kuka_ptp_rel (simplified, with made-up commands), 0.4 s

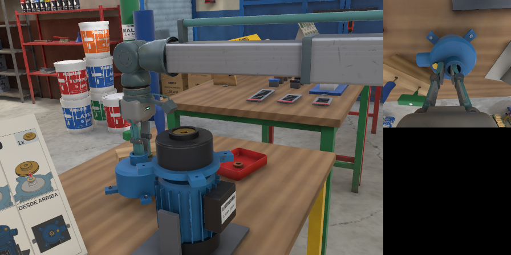R joints -2 90 256 256 1 -90 2, 1023 45 128, 0 2 -100, 0 100 2, 14. Torso joints 613. Base. Camera 490 680 451, 50 -81 -31, -86 -51 -5

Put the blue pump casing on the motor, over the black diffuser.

PTP_REL {A1 -0.56, A2 5.57, A3 -5.5, A4 -5.5, A5 0.01, A6 -5.55, A7 0.70}
GRIP(0.0)
